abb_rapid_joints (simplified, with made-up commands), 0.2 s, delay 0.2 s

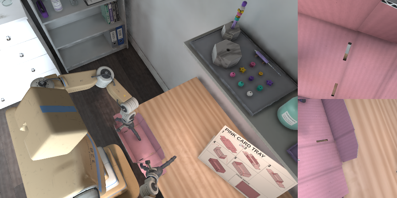R joints 20 53 -54 119 -20 -32 109, 386 -166 844, 56 52 -65, 83 -33 45, 126, tips 0 -102 126, 0 102 129. L joints 72 8 -107 81 -67 -10 94, 321 103 756, -9 -4 -100, -36 93 -1, 126, tips 0 102 126, 0 -102 128. Torso joints 526. Base. Camera 191 -344 2058, 25 40 -88, 88 -48 3
T_ROB_R: MoveAbsJ [19.8,52.5,-54.3,118.7,-20.1,-31.5,109.3], v10, fine, tool0;
T_ROB_R: g_MoveTo 126.1;
T_ROB_R: Set_thumb [0.0,-102.0,126.0];
T_ROB_R: Set_index [0.0,102.4,128.5];
T_ROB_L: MoveAbsJ [72.3,7.8,-107.1,81.1,-66.9,-9.7,93.8], v10, fine, tool0;
T_ROB_L: g_MoveTo 126.1;
T_ROB_L: Set_thumb [0.0,101.7,126.1];
T_ROB_L: Set_index [0.0,-102.3,128.4];
Set_torso [526.2];
Set_base [0.0,0.0,0.0];

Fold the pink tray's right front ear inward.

T_ROB_R: MoveAbsJ [22.7,42.3,-56.6,116.3,-23.1,-39.1,109.5], v300, fine, tool0;
T_ROB_R: Set_thumb [0.0,-101.2,126.6];
T_ROB_R: Set_index [0.0,103.1,128.0];
T_ROB_L: MoveAbsJ [71.5,5.5,-108.2,77.8,-68.0,-8.9,94.0], v80, fine, tool0;
T_ROB_L: Set_thumb [0.0,97.9,129.0];
T_ROB_L: Set_index [0.0,-93.6,134.4];
Set_base [0.1,0.1,0.0];
